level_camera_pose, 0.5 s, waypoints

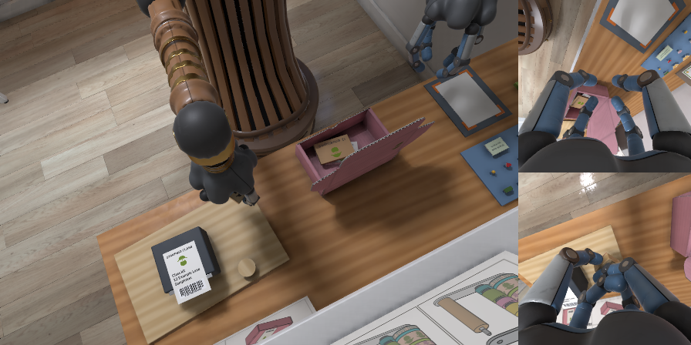R -108 676 204, 0 100 -1, 79 -1 -61, 34, tips 0 -18 175, -15 0 151, 1 35 187, 25 0 113. L 357 623 479, -1 96 -29, 98 6 18, 46, tips 0 32 179, 33 0 179, 0 -33 178, -33 0 179. Base. Camera 1601, -7 94 34, 100 7 0
R473669301500600499579499439034t500500500i500500500m500500500r500500500 L589656370499596471598506518046t500500500i500500500m500500500r500500500 B500500500

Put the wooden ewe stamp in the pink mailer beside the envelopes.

R516668325502600497599498490019t500506496i498500498m500487495 L589656370499596470598506518046t500501500i501499501
